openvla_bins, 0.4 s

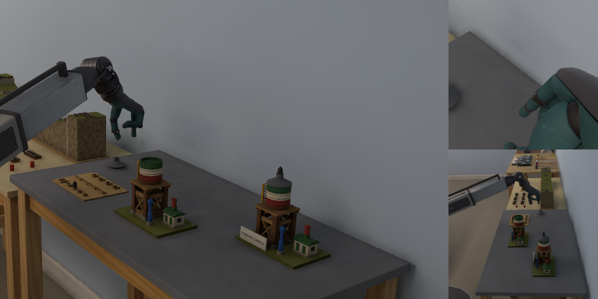R -284 -45 1999, -9 94 32, 78 -14 61, 18, tips 15 22 122, 15 73 123, 6 36 87, -8 31 78, -18 32 71. Base. Camera 678, 5 -96 -28

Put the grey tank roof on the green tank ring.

103 138 195 124 115 120 51 128 128 128 128 128 128 128 128 128 128 128 128 128 128 128 128 128 128
